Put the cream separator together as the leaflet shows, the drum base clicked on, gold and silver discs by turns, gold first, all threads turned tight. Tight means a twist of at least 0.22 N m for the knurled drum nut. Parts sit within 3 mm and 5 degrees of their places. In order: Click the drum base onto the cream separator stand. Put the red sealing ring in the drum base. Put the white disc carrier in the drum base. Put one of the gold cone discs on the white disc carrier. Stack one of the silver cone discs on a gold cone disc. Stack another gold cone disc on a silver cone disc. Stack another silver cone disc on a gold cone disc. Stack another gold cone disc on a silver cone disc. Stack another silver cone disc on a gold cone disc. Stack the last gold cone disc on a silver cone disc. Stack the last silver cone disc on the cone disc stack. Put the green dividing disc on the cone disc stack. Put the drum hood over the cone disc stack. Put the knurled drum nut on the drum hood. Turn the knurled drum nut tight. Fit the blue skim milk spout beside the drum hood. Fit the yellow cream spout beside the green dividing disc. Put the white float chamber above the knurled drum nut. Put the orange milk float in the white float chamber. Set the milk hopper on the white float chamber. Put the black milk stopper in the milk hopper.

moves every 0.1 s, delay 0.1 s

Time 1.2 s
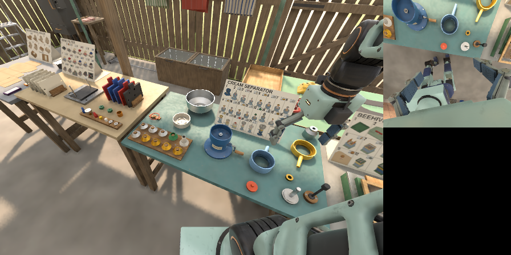C546 R579595326500600501600500499138e539501251

hold
B502502497
B507507488
B514513476
B521520464
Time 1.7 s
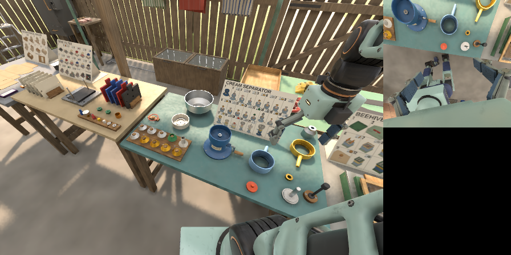C546 R579595326500600501600500499138e539501251

B527525455
B533529447
B535531442
B537532439
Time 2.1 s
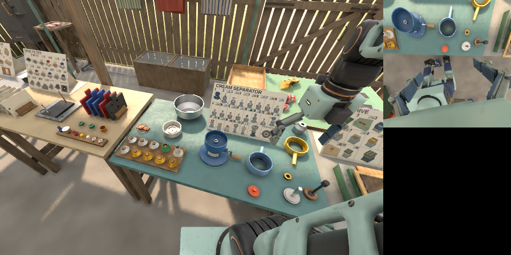C546 R579595326500600501600500499138e541501250

B536532441
B533530445
B530527449
B526523457
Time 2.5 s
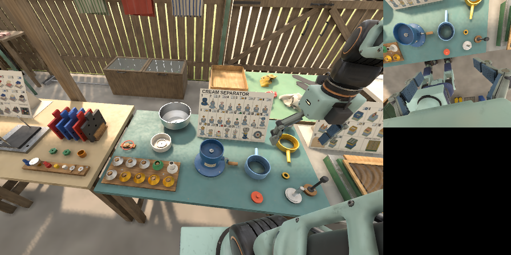C546 R579595326500600501600500499138e541501250

B520518467
B513512478
hold
hold
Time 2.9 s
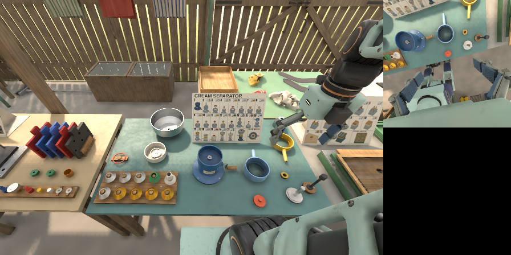C546 R579595326500600501600500499138e539501251

hold
hold
hold
hold
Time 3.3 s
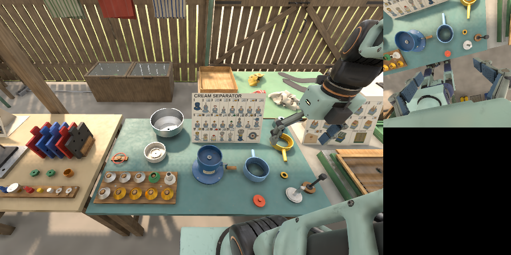C546 R579595326500600501600500499138e539501251

R506509499500500500460
R512519499500500500460
R519530499500501500460
R524538499500501500460
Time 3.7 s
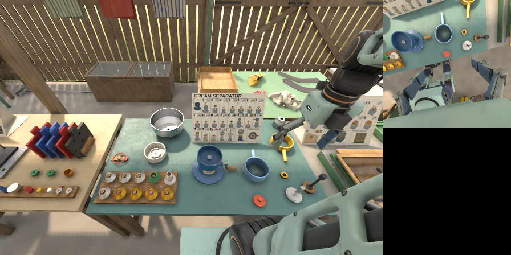C546 R582600326500600501600500499124e538501254

R529546498500501500460
R533550498500500500460
R534552498500500499460
R535553498501501499470
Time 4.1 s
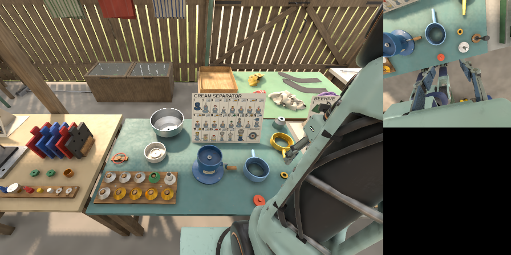C546 R595620325499600500600501498067e537502276

R534553498
R534552497501501499500
R532550498
R530546498
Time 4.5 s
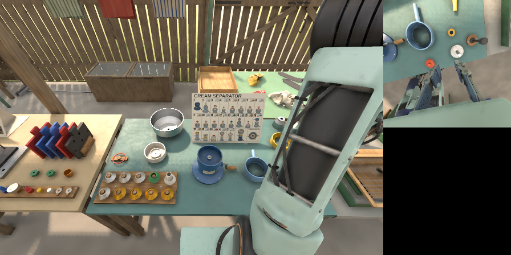C546 R610643324499600500600501497045e547512301

R525538499500501499500
R518528500
R510517500
R506508500
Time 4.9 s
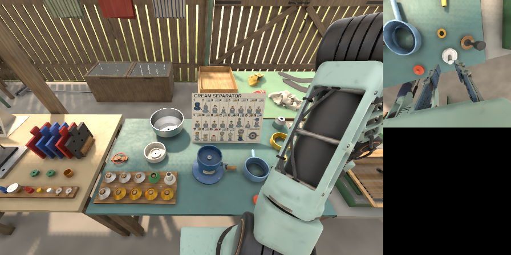C546 R619658323499600499600500496045e561523312

R503503500
hold
R500501500
hold
hold
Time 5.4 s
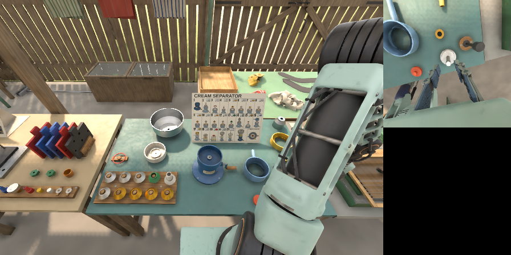C546 R620660323500600500600500496045e563524312

hold
R501506498
R502512497
R502515498501500500500
R501516500
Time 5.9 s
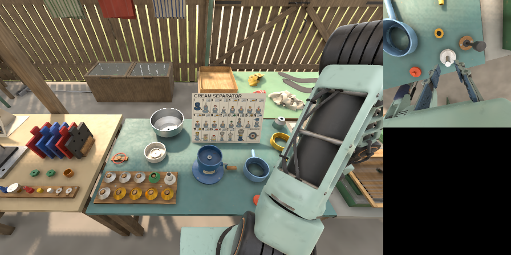C546 R621662322500600500600500496045e565526313

R500521499e509512508
R500527500e512516511
R500530500e515517509
R500529500e516517506
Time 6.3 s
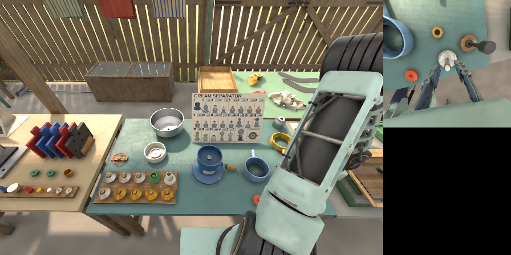C546 R621672322500600500600500496045e570531316

R500524500e513515504
R500520500e511512502
R500514500e508508501
R501508500e506505501
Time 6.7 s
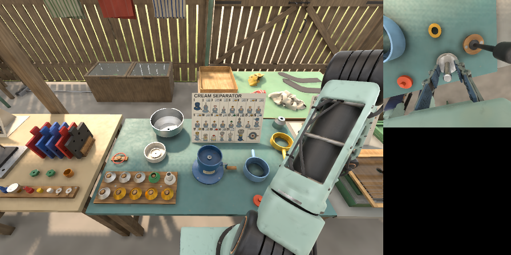C546 R621682322500600500600500496045e575538318

R500503500e503501500
Re501500499
R500500500
R500500500
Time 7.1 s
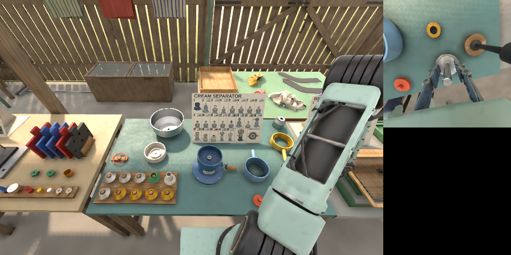C546 R621685322500600500600500496045e577539318

hold
R500500500500500500460
R500500500500500500460
R500500500500500500460
R500500500500500500467
